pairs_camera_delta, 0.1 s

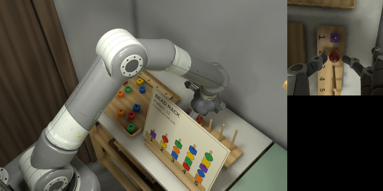R 230 86 1245, -1 52 85, 76 -55 35, 40, tips 0 -33 175, 30 103 173, 0 30 178, -30 103 172. Base. Camera 1116, -5 -64 -77

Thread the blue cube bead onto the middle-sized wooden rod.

position x=-2 y=-7 z=-6 rotation rx=+0.0 ry=-0.3 rz=-0.4 grip=+3 thumb thumb_x=+0 thumb_y=-1 thumb_z=+0 index index_x=+0 index_y=+18 index_z=-13 middle middle_x=+0 middle_y=+2 middle_z=+0 ring ring_x=+0 ring_y=+16 ring_z=-11 | base forward=+0 left=+0 turn_left=+0.0
